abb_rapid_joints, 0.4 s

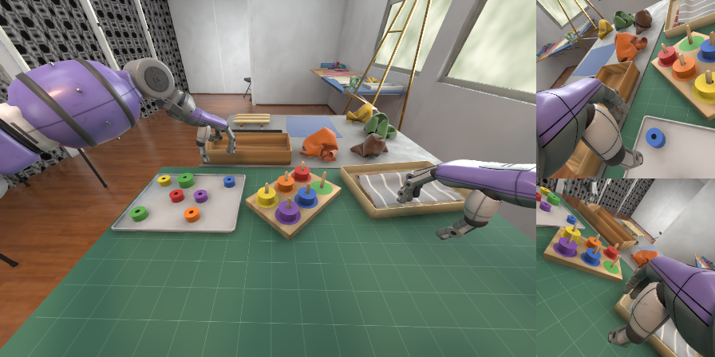R joints 113 99 -62 139 -96 53 -156, 433 -274 122, 16 7 -98, 92 36 18, 60, tips 15 9 125, 21 84 125, 4 84 125, -13 85 122. L joints 129 39 -79 76 95 -65 -11, 665 139 111, 0 0 -100, -69 72 0, 60, tips 15 -9 124, 24 -84 125, 6 -84 125, -10 -40 66. Torso joints 246. Base. Head 0 37. Camera 220 0 361, 80 0 -60, 0 -100 0
T_ROB_R: MoveAbsJ [113.0,99.3,-62.2,138.9,-95.7,53.0,-155.6], vmax, fine, tool0;
T_ROB_R: g_MoveTo 59.7;
T_ROB_R: Set_thumb [15.0,9.4,124.6];
T_ROB_R: Set_index [20.7,84.3,125.3];
T_ROB_R: Set_middle [3.9,84.0,125.4];
T_ROB_R: Set_ring [-12.9,84.7,121.8];
T_ROB_L: MoveAbsJ [128.7,39.3,-78.7,75.6,94.5,-65.4,-10.7], vmax, fine, tool0;
T_ROB_L: g_MoveTo 60.1;
T_ROB_L: Set_thumb [14.7,-8.9,124.3];
T_ROB_L: Set_index [24.2,-84.1,125.2];
T_ROB_L: Set_middle [6.4,-84.0,125.1];
T_ROB_L: Set_ring [-10.0,-40.4,66.0];
Set_torso [245.7];
Set_base [0.0,0.0,0.0];
Set_head [0.0,37.2];

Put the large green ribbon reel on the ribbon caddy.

T_ROB_R: MoveAbsJ [113.1,99.2,-62.1,138.9,-95.7,53.1,-155.6], vmax, fine, tool0;
T_ROB_R: Set_thumb [15.0,9.7,124.6];
T_ROB_R: Set_index [20.7,84.4,125.3];
T_ROB_R: Set_middle [3.9,84.1,125.4];
T_ROB_R: Set_ring [-12.9,84.8,121.8];
T_ROB_L: MoveAbsJ [126.5,45.8,-77.4,73.6,98.2,-66.2,-20.2], vmax, fine, tool0;
T_ROB_L: Set_index [24.2,-84.2,125.2];
T_ROB_L: Set_middle [6.4,-84.1,125.1];
T_ROB_L: Set_ring [-9.9,-40.4,66.1];
Set_base [-0.1,-0.2,0.0];
Set_head [0.1,37.2];
